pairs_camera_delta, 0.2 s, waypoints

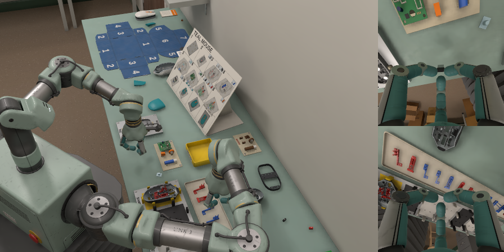R 95 244 1241, -1 71 70, 27 68 -68, 13, tips 0 -14 132, 12 7 132, -13 7 133. L -204 94 1503, -1 71 70, 56 58 -59, 12, tips 0 15 132, 13 -9 132, -10 -6 130. Base. Camera 1175, 1 -71 -70

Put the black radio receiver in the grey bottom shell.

R: position x=+0 y=+0 z=+0 grip=+1 thumb thumb_x=+0 thumb_y=+0 thumb_z=+0 index index_x=+0 index_y=+0 index_z=+0 middle middle_x=+0 middle_y=+0 middle_z=+0 | L: position x=-21 y=-51 z=+43 rotation rx=+0.0 ry=-3.6 rz=-3.4 grip=-12 thumb thumb_x=+0 thumb_y=-3 thumb_z=-2 index index_x=-3 index_y=+4 index_z=-3 middle middle_x=+0 middle_y=+0 middle_z=+0 | base forward=+0 left=+0 turn_left=+0.0
